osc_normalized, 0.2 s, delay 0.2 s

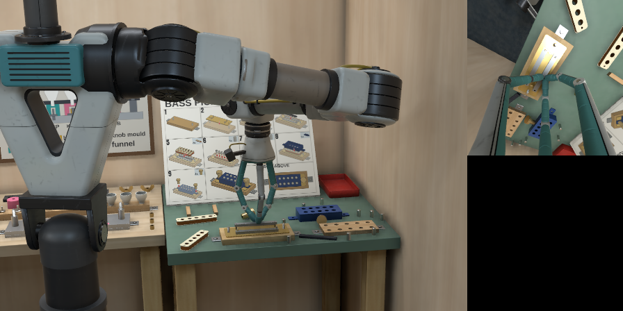R 453 -300 41, -1 1 -100, 97 25 -1, 1, tips 0 -10 198, 4 3 199, -4 3 199. Base. Camera -1154 -473 653, 95 13 -27, 13 -99 -3

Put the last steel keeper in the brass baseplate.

[0.001, 0.000, -0.026, 0.000, 0.000, 0.000, 0.83, 0.000, 0.000, 0.000, 0.000, 0.000, 0.000, 0.000, 0.000, 0.000, 0.000, 0.000, 0.000]
